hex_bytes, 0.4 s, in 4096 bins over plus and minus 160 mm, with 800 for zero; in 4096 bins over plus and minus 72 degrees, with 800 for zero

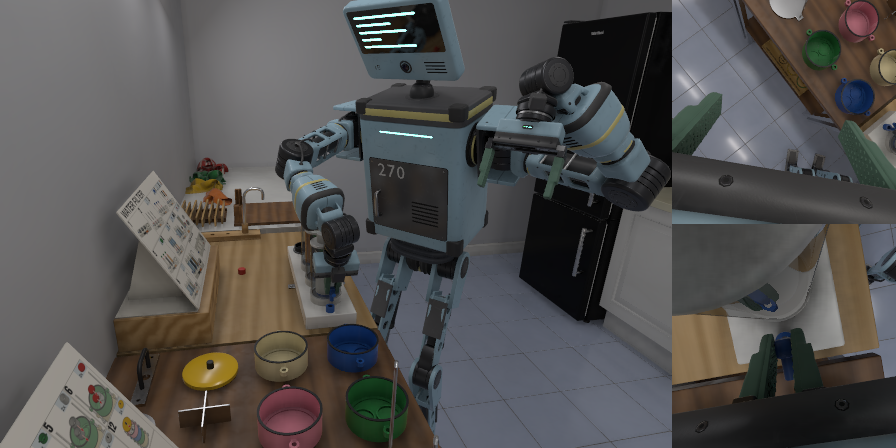R -3 546 1024, -9 92 39, 98 1 21, 15. L 336 198 784, -28 90 -34, -78 -1 62, 110. Base. Camera 654, 0 33 94, 100 -1 0

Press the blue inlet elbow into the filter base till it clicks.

7D67E084E800800800EEA800800800800800800000800800800
